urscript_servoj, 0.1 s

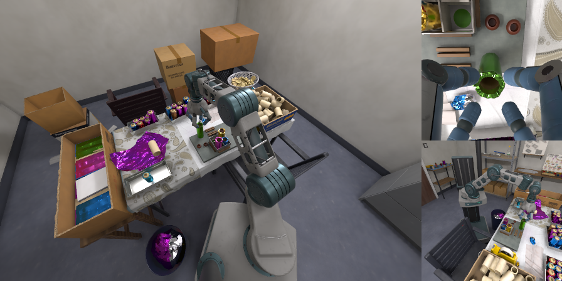R joints -19 -31 44 64 0 72 -42, 529 434 162, 0 0 -100, -4 100 0, 47, tips 0 -33 157, 33 0 157, 0 32 157, -33 0 157. Torso joints 543. Base. Head 19 54. Camera 9 187 765, 55 19 -81, 32 -95 0
servoj([-0.3390, -0.5432, 0.7646, 1.1233, 0.0050, 1.2536, -0.7354])
rq_move(181)
set_thumb([0.000, -0.033, 0.157])
set_index([0.033, 0.000, 0.157])
set_middle([0.000, 0.032, 0.157])
set_ring([-0.033, 0.000, 0.157])
set_torso([0.543])
set_base([0.000, 0.000, 0.0000])
set_head([0.3231, 0.9454])

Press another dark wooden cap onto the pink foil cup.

servoj([-0.3038, -0.6258, 0.6618, 1.2848, 0.0047, 1.1955, -0.6300])
rq_move(195)
set_thumb([0.000, -0.030, 0.157])
set_index([0.029, 0.000, 0.157])
set_middle([0.000, 0.027, 0.157])
set_ring([-0.029, 0.000, 0.157])
set_base([0.000, 0.000, -0.0004])
